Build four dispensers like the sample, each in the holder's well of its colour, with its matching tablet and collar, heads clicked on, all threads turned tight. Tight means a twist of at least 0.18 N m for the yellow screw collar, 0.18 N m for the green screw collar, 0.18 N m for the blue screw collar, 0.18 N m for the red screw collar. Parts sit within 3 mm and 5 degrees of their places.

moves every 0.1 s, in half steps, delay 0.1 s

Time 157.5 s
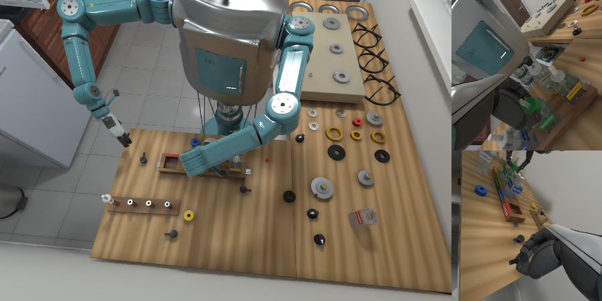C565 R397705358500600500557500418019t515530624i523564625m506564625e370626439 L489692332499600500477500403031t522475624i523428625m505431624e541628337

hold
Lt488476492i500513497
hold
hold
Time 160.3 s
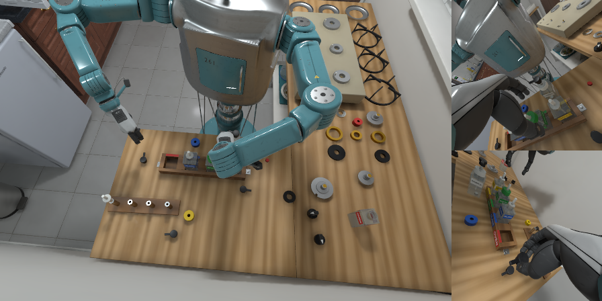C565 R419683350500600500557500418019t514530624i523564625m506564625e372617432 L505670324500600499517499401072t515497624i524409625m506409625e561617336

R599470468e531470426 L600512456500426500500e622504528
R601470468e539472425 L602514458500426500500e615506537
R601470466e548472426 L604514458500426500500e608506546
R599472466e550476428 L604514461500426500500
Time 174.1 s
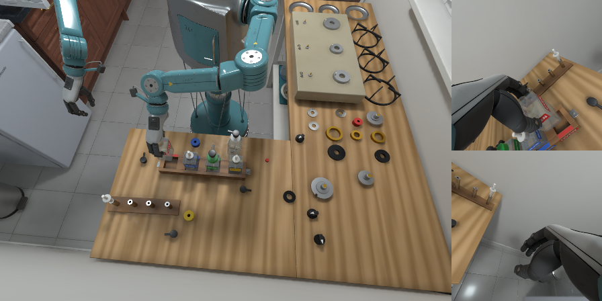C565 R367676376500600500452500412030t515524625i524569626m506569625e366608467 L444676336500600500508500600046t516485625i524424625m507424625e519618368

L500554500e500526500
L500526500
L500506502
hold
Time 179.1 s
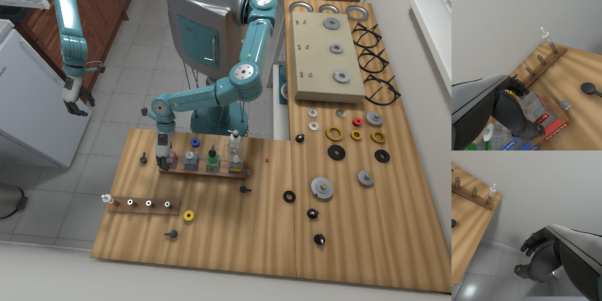C565 R367676376500600500452500412030t515524625i524569626m506569625e366608467 L444698335501600501508499600071t515497625i524410625m507410625e517631368

L502414500
L502400500t500498500i500504500m500503500e512446499
L508394501t500493500i500509500m500508500e516440500
L525400503t500489500i500513500m500512500
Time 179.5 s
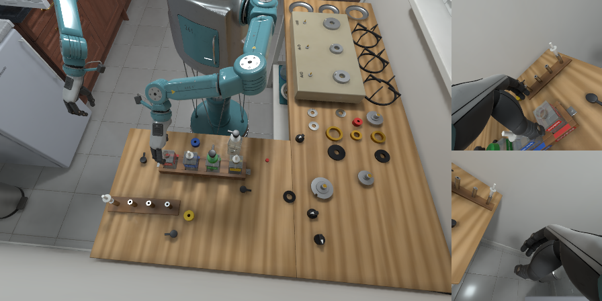C565 R367676376500600500452500412030t515524625i524569626m506569625e366608467 L445679335500600500508500600068t515496625i524412625m507412625e519622368

L559434505500496500500t500490500i500512500m500512500
L590470508500494500500t500490500i500512500m500512500
L606496508502492500500t500490500i500505500m500505500
L610506509502492500500t500491500i500504500m500505500e601500506
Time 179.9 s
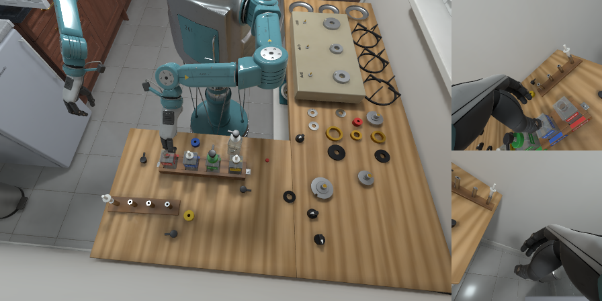C565 R367676376500600500452500412030t515524625i524569626m506569625e366608467 L456667336500600500506500600044t515485625i524426625m507426625e531615367

L610510511500492500500t500496499i500503500m500504499e602500514
L610510511500492498500t500499500i500502500m500502500
L610510509500492498500t500496499i500501500m500502500
L612512507502492500500t501487498i499505499m499505499
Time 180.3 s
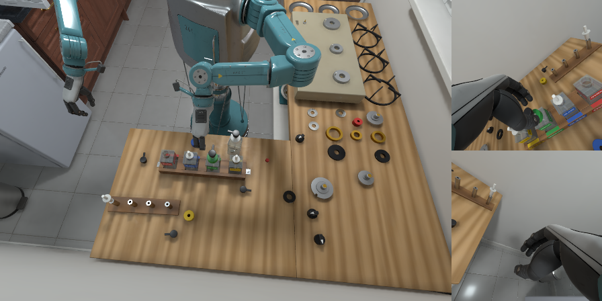C565 R367676376500600500452500412030t515524625i524569626m506569625e366608467 L483669339500600500499500600031t516477624i524431625m507431625e554616370

L610512509502492500500t500499500i500499500m499500500
L610510509500492500500i500498500m500498500
L610508509500494498500t499506501
L608508509500494498500
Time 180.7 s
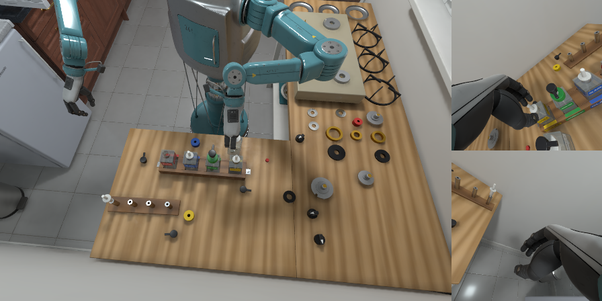C565 R367676376500600500452500412030t515524625i524569626m506569625e366608467 L507671341499600500493500600028t516474624i523431625m506431625e576620380

L608510509500492500500
L610512509502492500500
L608518509500492500500
L602528510500492500500e553522588
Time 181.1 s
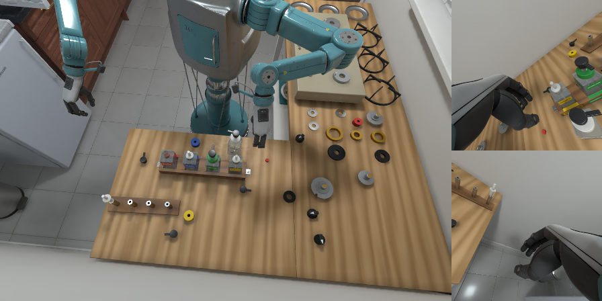C565 R367676376500600500452500412030t515524625i524569626m506569625e366608467 L531674343499600500488500599030t515476624i523430625m506431625e593624397

L577556507500494500500e534520564
L549584504500494500500
L524602501
L506602501
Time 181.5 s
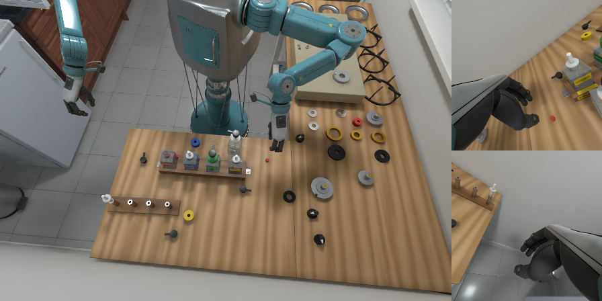C565 R368676376500600500452500412030t515524625i524569626m506569625e365608467 L545685345499600500484500599030t515476624i523430625m506431625e602628411

L500586500500498500500
L500562500
L500532500
hold
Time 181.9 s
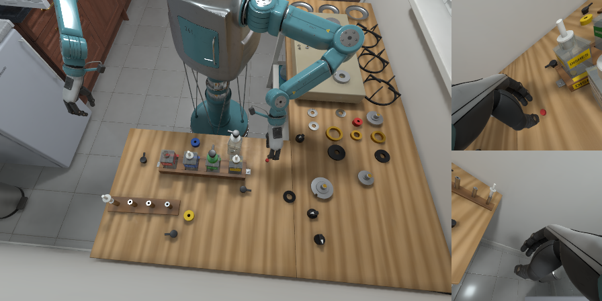C565 R367676376500600500452500412030t515524625i524569626m506569625e365608467 L546704345499600500482500598030t515476624i523430625m506431625e599628407

hold
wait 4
L500500498
hold
hold
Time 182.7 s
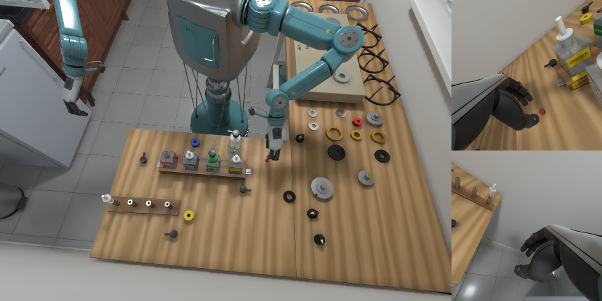C565 R367676376500600500452500412030t515524625i524569626m506569625e365608467 L546705345499600500482500598030t515476624i523430625m506431625e599628407

hold
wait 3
L501518492500500498500
L504538483
L505550487
